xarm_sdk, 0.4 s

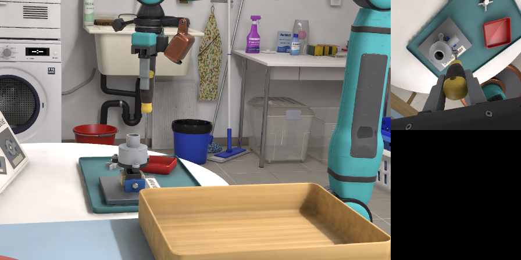R 562 -70 979, -1 0 -100, -49 -87 0, 31. Camera 874 1430 1217, -27 -94 -22, -96 27 5
arm.set_servo_cartesian([562.0, -70.2, 978.6, 179.8, 0.3, -29.2])
arm.set_gripper_position(240)

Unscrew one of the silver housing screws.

arm.set_servo_cartesian([561.6, -69.7, 977.5, 179.8, 0.3, -25.7])
arm.set_gripper_position(175)
